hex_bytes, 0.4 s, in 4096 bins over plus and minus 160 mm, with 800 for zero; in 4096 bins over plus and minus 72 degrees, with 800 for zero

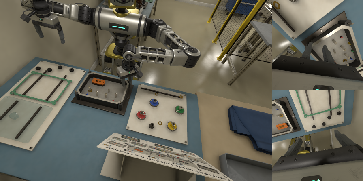R -405 434 672, -4 100 1, -97 -5 22, 110. L 8 589 529, -1 100 -1, -87 -1 -50, 36. Base. Camera 692, 8 77 63, 99 -11 0

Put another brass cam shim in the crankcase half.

800800800800800800000A2534780380B7FBA76A3D800800800
